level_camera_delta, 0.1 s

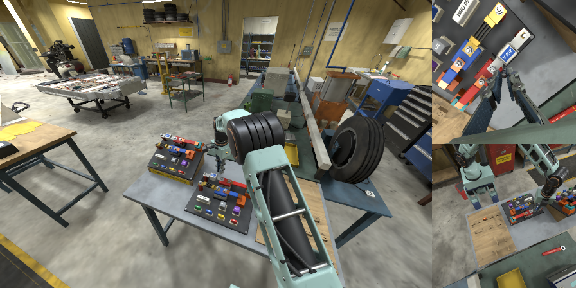R 23 580 556, 0 100 0, -59 0 80, 12. Base. Camera 690, 0 59 81, 100 0 0

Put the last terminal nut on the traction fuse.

R449499507500469500488 B500500500
